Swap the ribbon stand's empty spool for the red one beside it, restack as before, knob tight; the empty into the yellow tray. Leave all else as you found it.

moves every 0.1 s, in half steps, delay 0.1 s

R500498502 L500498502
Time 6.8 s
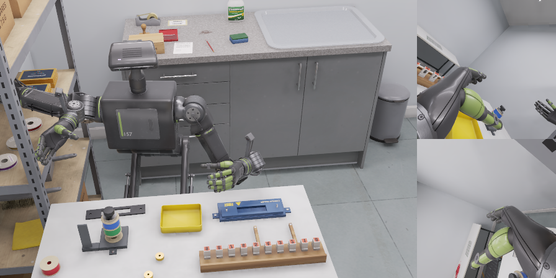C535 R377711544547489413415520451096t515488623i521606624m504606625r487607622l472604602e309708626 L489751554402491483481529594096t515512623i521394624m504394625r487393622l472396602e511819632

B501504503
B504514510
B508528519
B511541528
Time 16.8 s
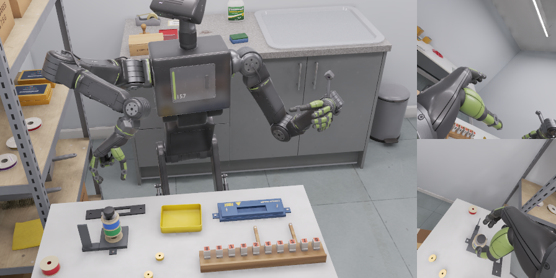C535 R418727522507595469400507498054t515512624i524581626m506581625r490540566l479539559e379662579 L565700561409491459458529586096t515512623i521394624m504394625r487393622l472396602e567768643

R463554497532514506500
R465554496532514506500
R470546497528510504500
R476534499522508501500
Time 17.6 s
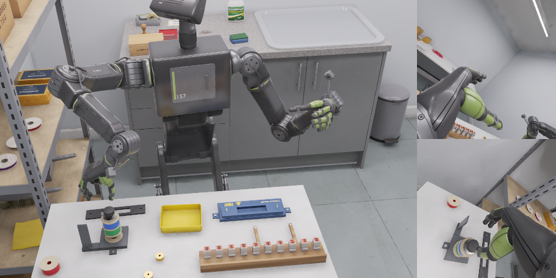C535 R408743521500600501401500513054t515512624i524581626m506581625r490540566l479539559e384671570 L565700561409491459458529586096t515512623i521394624m504394625r487393622l472396602e567768643

R499498503
hold
R499500503499508498500t500502500i500499500m500499500
R502504503500528500500t500508499i500496499m500496499r500500499l500500499
R504508502500550500500t500503500i500499500m500499500r499500500l500499500
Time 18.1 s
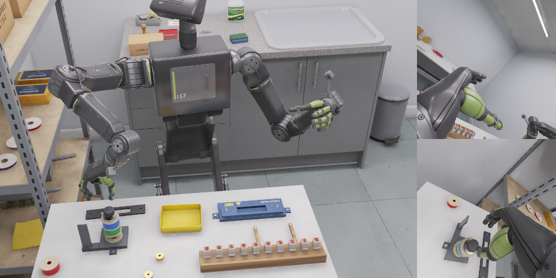C535 R408743521500600500401500515054t515513624i524581626m506581625r490540566l479539559e384671570 L565700561409491459458529586096t515512623i521394624m504394625r487393622l472396602e567768643

R505514504500572500500t500499500l500500501
R506516506498584501500i500501500l500500501e532524476
R506518506498588501500e529526478
R506516506500590500500
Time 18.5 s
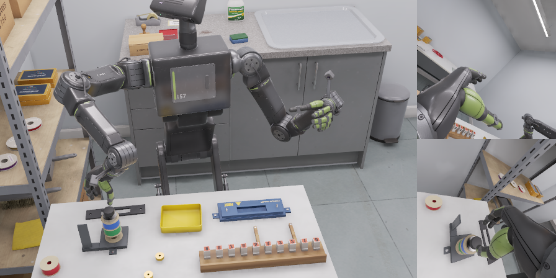C535 R409746522500600500420500560050t515515624i524580625m506579625r490540566l479539560e390675566 L565700561409491459458529586096t515512623i521394624m504394625r487393622l472396602e567768643

R504516507500590500500
R503516505500588500500
R503516505499588498500
R503516505497590499500
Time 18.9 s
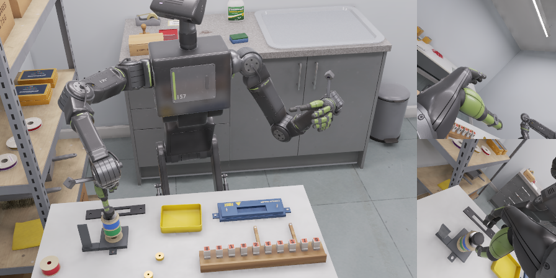C535 R410750522500600500474500596051t515514624i524579625m506580625r490540566l478539560e391682563 L565700561409491459458529586096t515512623i521394624m504394625r487393622l472396602e568768643

R503514505498590501500
R503514505500588500500
R502512503500588500500
R502512503500590500500e438518536
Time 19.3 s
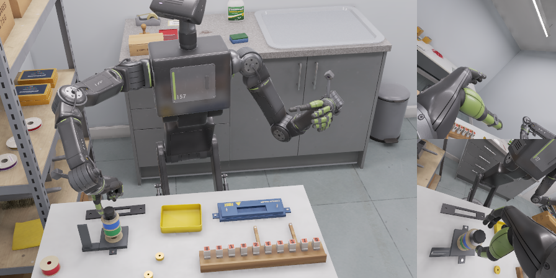C535 R411753523500600500531500595051t515514624i524579625m506580625r490540566l478539560e384686566 L565700561409491459458529586096t515512623i521394624m504394625r487393622l472396602e568768643

R500510504499590498500e430518546
R500510504497588499500e429516553
R499508503498588501500e435506559
R499508503500590500500e438506564
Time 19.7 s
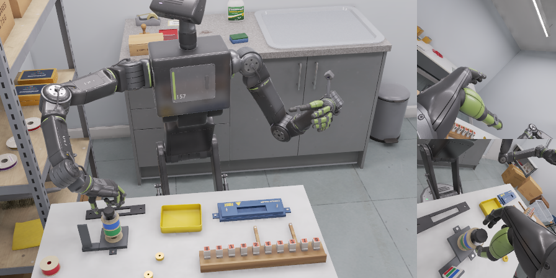C535 R412756523500600500587500548051t515514624i524579625m506580625r490540566l478539560e369689575 L565700561409491459458529586096t515512623i521394624m504394625r487393622l472396602e567768643

R500508504500590500500e443512563
R502508503497588499500e449516562
R501508502497588499500e457514559
R501506502499582498500e468510550
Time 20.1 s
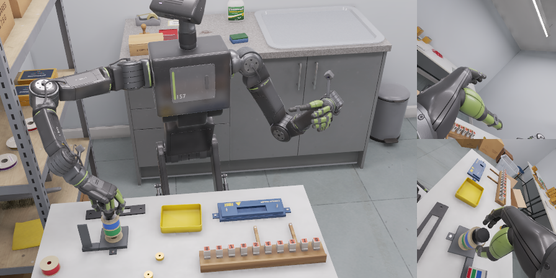C535 R412758523499600500599501484051t515514624i524579625m506580625r490540566l478539560e357691589 L565700561409491459458529586096t515512623i521394624m504394625r487393622l472396602e568768643

R502504503499566498500e476514538
R504500502500544500500
R503500501500522500500
hold
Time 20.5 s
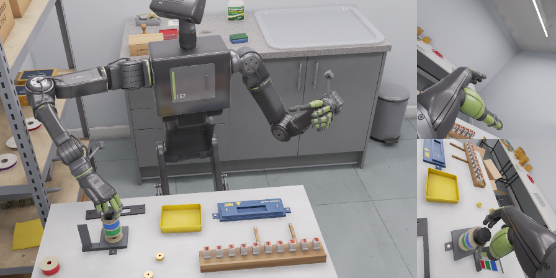C535 R412760523500600500580500440051t515514624i524579625m506580625r490540566l478539560e352694597 L565700561409491459458529586096t515512623i521394624m504394625r487393622l472396602e568768643

R499498503
hold
Rt500505500i500495500m500495500
hold
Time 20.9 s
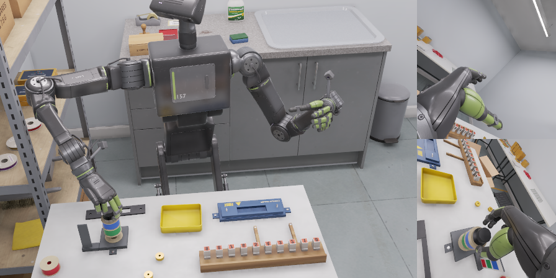C535 R412760523500600500578500438051t515514624i524579625m506580625r490540566l478539560e352694598 L565700561409491459458529586096t515512623i521394624m504394625r487393622l472396602e567768643

R500498504t500505500i500495500m500495500
Rt500504500i500496500m500495500
Rt500504500i500496500m500495500
Rt500504500i500496500m500495500
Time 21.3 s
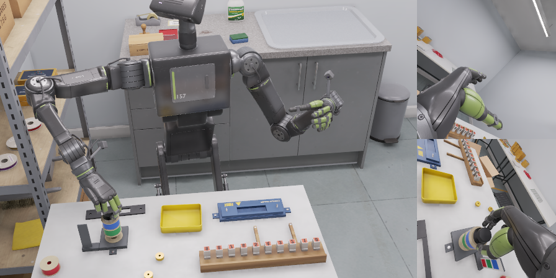C535 R412760523500600500578500438039t515520624i524573625m506573625r490540566l478539560e352694598 L565700561409491459458529586096t515512623i521394624m504394625r487393622l472396602e567768643

Rt500504500i500496500m500495500
R501498502500498500500t500504500i500496500m500498500
R501498502500494500500t500499500i500498500m500500499
R499498503500490500500t501512498i499495499m500494498r500500499l501500499
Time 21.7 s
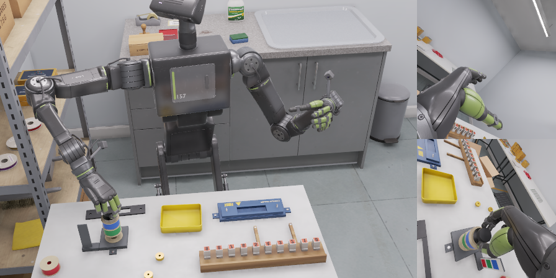C535 R412760523500600500579500438031t515523625i524569625m506569626r490540566l478539560e352694598 L565700561409491459458529586096t515512623i521394624m504394625r487393622l472396602e567768643

R499498503500484500500t502527492i498488497m500487495r500500497l501500497
R499498503500474500500t502528490i498487496m500486495
R499498503501456502500t501528490i498485495m500485494r500500497l501500497
R501498502501430502500t500531489i498482495m500483494r500500497
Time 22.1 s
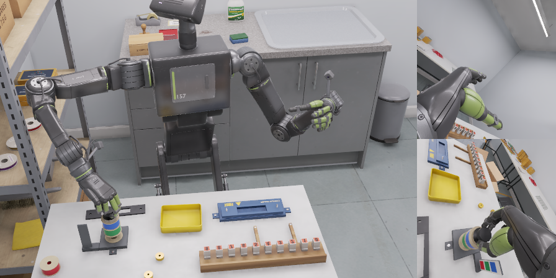C535 R412760523500600500586500448028t517526624i523569625m506568625r490540564l479539557e352694596 L565700561409491459458529586096t515512623i521394624m504394625r487393622l472396602e567768643

R502498503500406500500t498533487i498479494m500481493l501500498
R501498506500394500500t496537484i498478493m500481492r500500497l500500498
R501498506500388500500t494538483l500500498
R499498506500386500500r500501497l500500498
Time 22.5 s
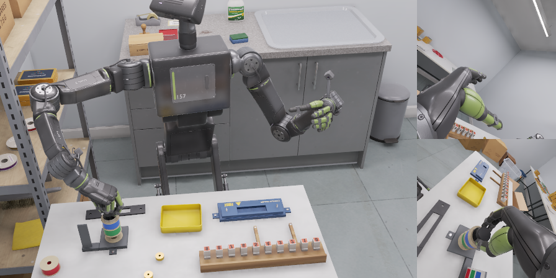C535 R412760523500600500600500507027t521526624i524568625m506566625r490540561l479539555e360695585 L565700561409491459458529586096t515512623i521394624m504394625r487393622l472396602e567768643

R500498504500388500500l500501498
R501498502501388502500
R501498502501388502500t504538483i497481493r500501498l500501499
R501498502501388502500e573494455
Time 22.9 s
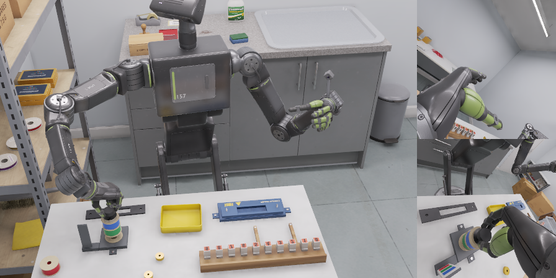C535 R412760523501600500570500572027t513526624i524567625m507568625r490540558l478540552e376696570 L565700561409491459458529586096t515512623i521394624m504394625r487393622l472396602e567768643

R501498502500388500500
R501496502498388501500i497482494r500502499l500501499
R501496502498388501500
R501498502499388503500e516474495
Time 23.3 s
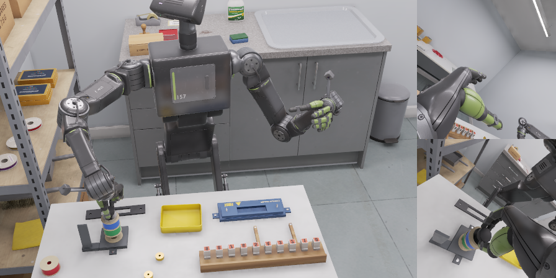C535 R412760523501600500485500599027t514526624i524567625m507568625r490542556l478541551e387695563 L565700561409491459458529586096t515512623i521394624m504394625r487393622l472396602e568768643

R501496502498388501500
R501496502500386500500
R499498503500386500500
R499496503500388500500t505538483m498479491
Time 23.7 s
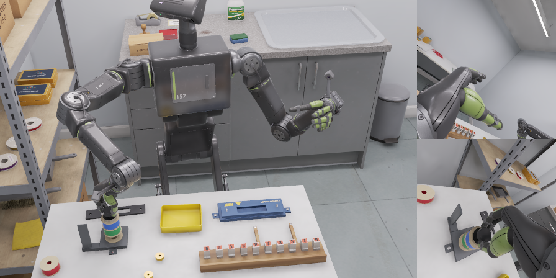C535 R412760523500600500423500564027t514526624i524567625m507568625r490543556l478542551e387689563 L565700561409491459458529586096t515512623i521394624m504394625r487393622l472396602e567768643

R499496503499388498500
R499498503499388498500
R499498503499388498500
R499498503499388498500
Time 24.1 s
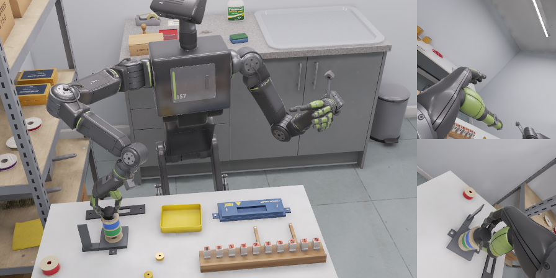C535 R412760523500600501403500477027t516526624i524567625m505567625r490543556l478542551e378686570 L565700561409491459458529586096t515512623i521394624m504394625r487393622l472396602e567768643

R501498502499388498500e419516571
R501498502499388498500
R499498503499398498500
R499498503497438499500
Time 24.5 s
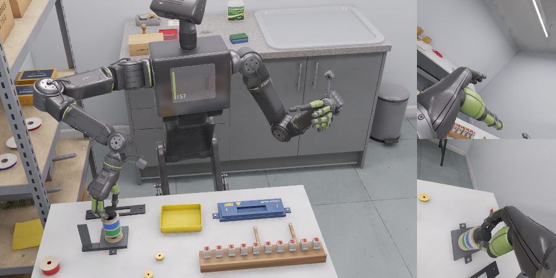C535 R412760523500600501450501413027t516526624i524567625m505567625r490543556l478542551e362688584 L565700561409491459458529586096t515512623i521394624m504394625r487393622l472396602e568768643

R501498502499478498500
R501498502499496498500
Rt501535486i498483494m500483493
Rt501537484i498482493m500482492
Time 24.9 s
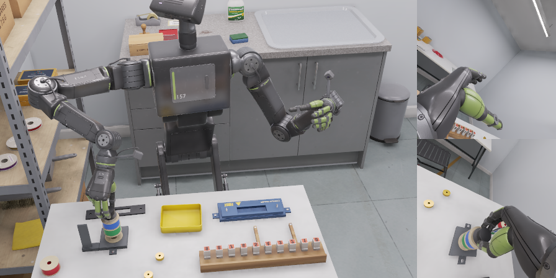C535 R412760523500600500476500403027t517526624i524567625m505567625r490543556l478542551e357690590 L565700561409491459458529586096t515512623i521394624m504394625r487393622l472396602e568768643

Rt500525492i498488496m500488495
R501498502500502500500t500507499i499497500m500496499
R501498502500506500500t501499500i499501500m500501500
R501498502500512500500t501497500i500503500m500503500
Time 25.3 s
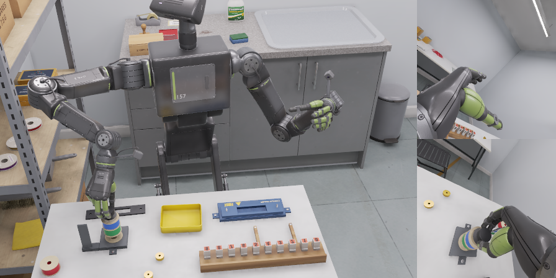C535 R412760523500600500476500403028t516525624i524567625m505567625r490543556l478542551e357690590 L565700561409491459458529586096t515512623i521394624m504394625r487393622l472396602e568768643

R502498503500524500500t501495500i500505500m500505500
R501498502500556500500t500490500i500512500m500511500r500499502l500499501
R501498502500588500500t499493500i500507500m500507500r500498506l501498505
R503498501500602500500t499497500i500503500r500499505l501499504
